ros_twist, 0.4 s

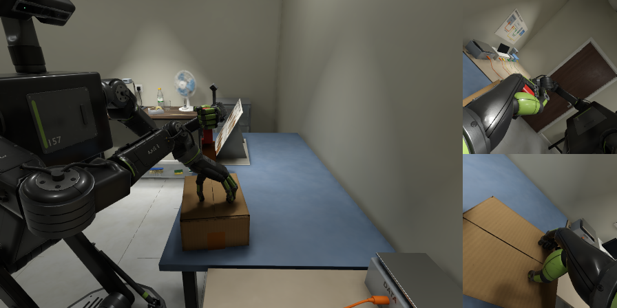R 458 119 119, 0 0 -100, 91 41 0, 63, tips 14 8 125, 20 87 125, 4 85 125, -12 88 121, -27 90 109. L 313 287 315, -51 -86 1, -86 50 -11, 0, tips 35 -63 104, 20 -37 73, 5 -35 73, -9 -31 71, -22 -29 69. Base. Camera 693 -456 498, -28 89 -37, 95 31 0

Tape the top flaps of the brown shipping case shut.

right_twist: {linear: {x: 0.000, y: 0.000, z: 0.000}, angular: {x: 0.00, y: 0.00, z: 0.00}}
right_gripper: {position: 0.069}
right_thumb: {thumb_x: 0.000, thumb_y: -0.003, thumb_z: -0.001}
right_index: {index_x: 0.003, index_y: 0.001, index_z: 0.001}
right_middle: {middle_x: -0.001, middle_y: 0.008, middle_z: 0.001}
right_ring: {ring_x: 0.000, ring_y: 0.000, ring_z: 0.000}
right_little: {little_x: 0.000, little_y: 0.000, little_z: 0.000}
left_twist: {linear: {x: 0.001, y: -0.008, z: -0.001}, angular: {x: 0.00, y: 0.00, z: 0.00}}
left_gripper: {position: 0.000}
left_thumb: {thumb_x: 0.000, thumb_y: 0.000, thumb_z: 0.000}
left_index: {index_x: 0.000, index_y: 0.000, index_z: 0.000}
left_middle: {middle_x: 0.000, middle_y: 0.000, middle_z: 0.000}
left_ring: {ring_x: 0.000, ring_y: 0.000, ring_z: 0.000}
left_little: {little_x: 0.000, little_y: 0.000, little_z: 0.000}
cmd_vel: {linear: {x: 0.000, y: 0.000}, angular: {z: 0.000}}
